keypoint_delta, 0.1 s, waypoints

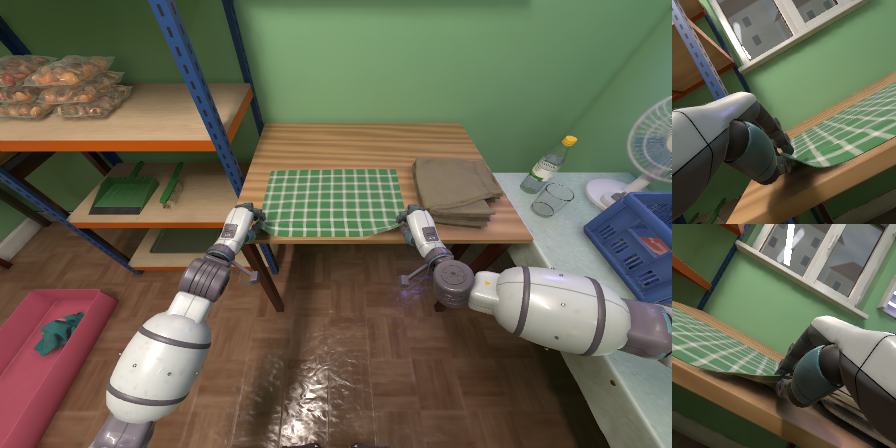R 206 579 461, -13 71 69, -4 -70 71, 0, tips 20 49 152, 30 67 155, 6 70 154. L -240 579 471, 12 71 69, -4 70 -71, 0, tips 20 -49 152, 31 -68 154, 5 -67 153. Base. Head 0 52. Camera 1386, 0 78 62, 100 0 0

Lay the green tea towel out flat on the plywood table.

R501497503499522478497478522t502482501i500519500m500513501 L500497504499521479501479521t501517501i498483499m501485501 B500500500 E495498
